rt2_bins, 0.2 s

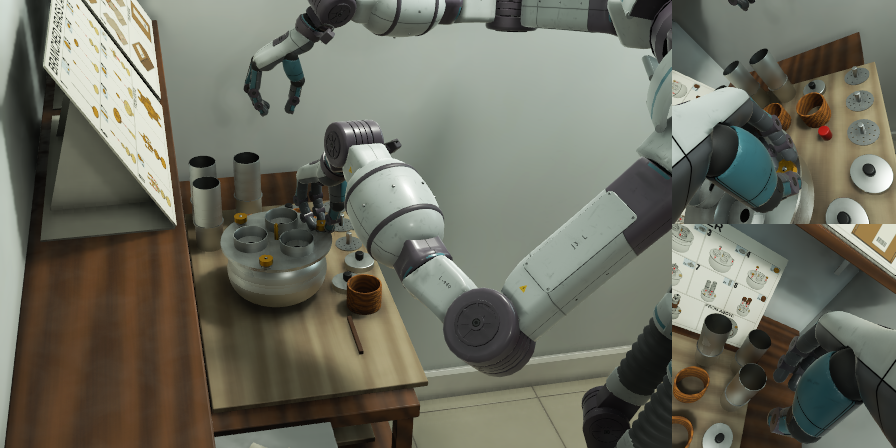R 801 -325 275, -1 0 -100, 100 6 -1, 32, tips 21 31 153, 34 84 155, 9 84 154. L 671 -73 148, -1 0 -100, -73 68 1, 11, tips 28 -43 152, 35 -76 155, 8 -72 153. Base. Camera 452 1608 1174, 10 -85 -52, -99 -12 1

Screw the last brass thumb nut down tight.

0 128 128 128 128 128 128 186 128 128 128 128 128 128 128 128 128 128 128 128 128 128 128 255 127 129 129 128 128 128 128 128 128 128 128 128
